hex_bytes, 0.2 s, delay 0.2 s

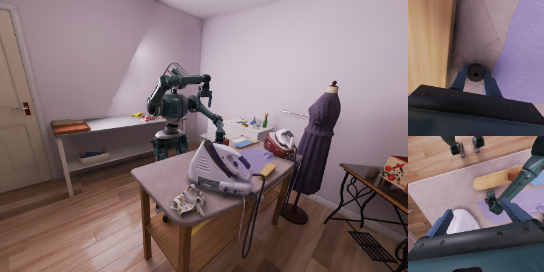R 17 231 1346, 0 100 0, 74 0 67, 110. L 166 638 1303, 1 100 -1, 69 -1 -72, 37. Base. Camera 1536, 3 34 94, 100 -8 0

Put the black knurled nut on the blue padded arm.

80080080080080080000080180174E800800800FFF800800800
